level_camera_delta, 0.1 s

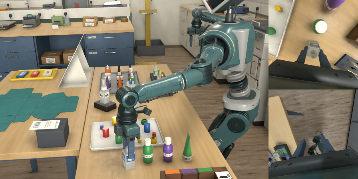R 409 459 2023, 0 100 0, 99 0 15, 52. L -35 583 906, 0 100 0, 37 0 -93, 37. Base. Camera 650, -1 36 93, 100 2 0

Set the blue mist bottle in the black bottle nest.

L500497500500500500491 B500500500
